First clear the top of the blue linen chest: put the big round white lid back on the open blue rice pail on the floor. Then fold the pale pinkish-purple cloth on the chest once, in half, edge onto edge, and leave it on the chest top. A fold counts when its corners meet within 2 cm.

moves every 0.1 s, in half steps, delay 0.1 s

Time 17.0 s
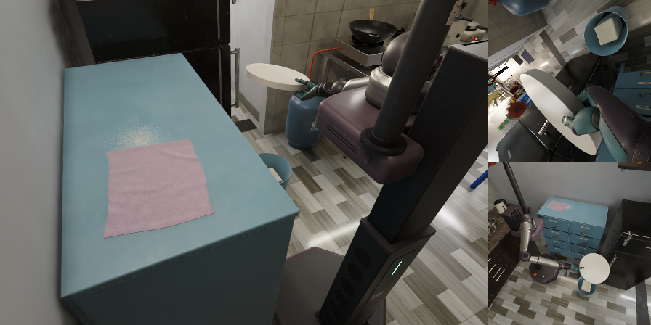C541 R567653567430474567486596523000t517539624i518554625m505551625r488546620l473549609e653595465

hold
Ri498483492r500496498l502500500
Ri502484493r500499500l500501500
R500502497e500506500
R500510497501500502500e500514500
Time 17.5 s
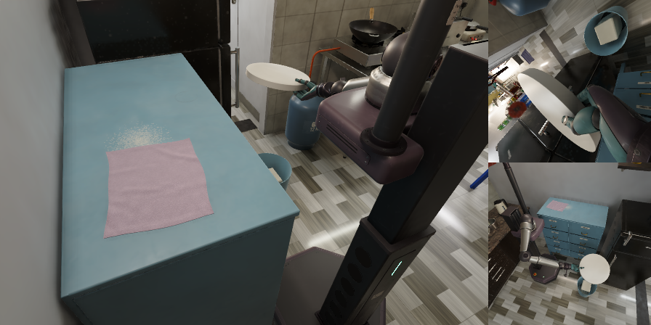C541 R567653567430474567486596523000t517540624i518554625m507552625r488546620l474549609e653595465

R500520497e500522500
R499528498e500532500
R499536498e500542500
R499546498t498530485m499489494r500499499e500552500
R499554498e499560498
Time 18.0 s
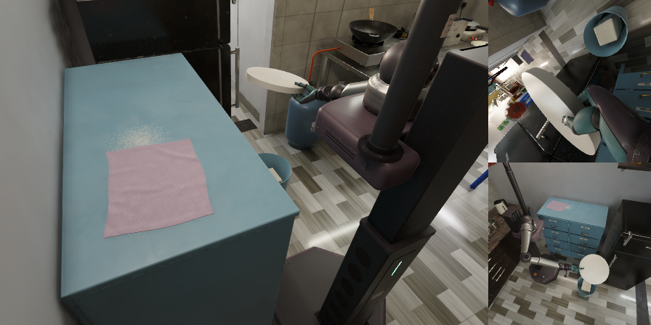C541 R567658567430473567486596523000t517540624i517554625m506552625r488545620l473550609e653599465

R500562497e497564500
R500568497e494568500
R500568497e494566500
R497562497e496562501
R499556498e497560500
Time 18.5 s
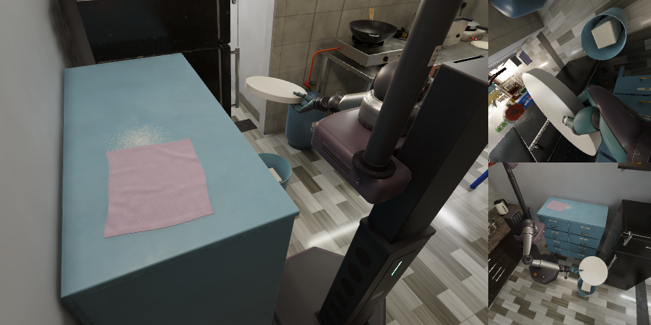C541 R567671567430473567486596523000t516540624i517554625m505552625r488545620l473550609e652611465

R499552498i503482492e500556500
R500554497e500560500
R500556497e500562500
R500558497t498530485i500483493e499564498
R499556498e499562498
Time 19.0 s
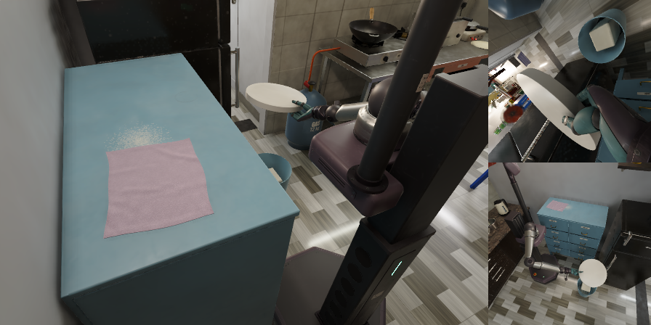C541 R567682567430473567486596523000t516539624i520554625m505552625r488546620l473550609e652622465

R499554498e499560498
R499552498t497530485r501497499l502499500e500558500
R499554498e500560500
R500558497e500562500
R500558497e500564500
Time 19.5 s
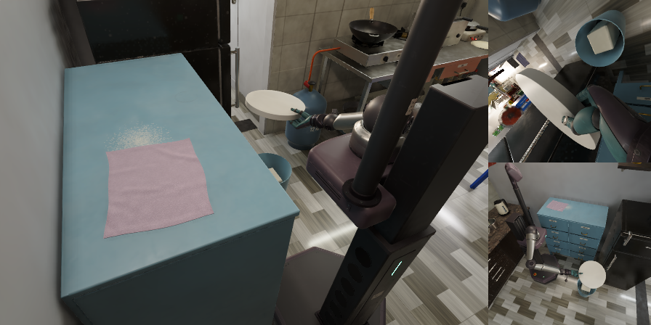C541 R567693567431473567486596523000t517539624i521554625m505552625r488546621l474550609e652634465

R500560497e499564498
R499558498e499562498
R499556498e499562498
R499554498i498484492r501496498l499500500e500560500
R499556498e500562500
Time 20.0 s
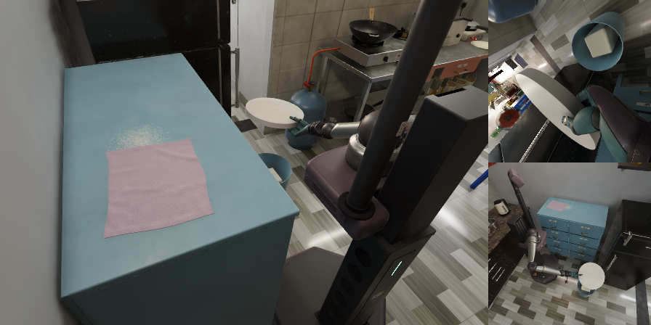C541 R567705567430473567486596523000t517539624i521554625m505552625r488546621l475549609e652645465

R502558499e500564500
R500562497i502482492r500498499l499500500e499566498
R499558498e499564498
R499558498e499562498
R500554500e500560500
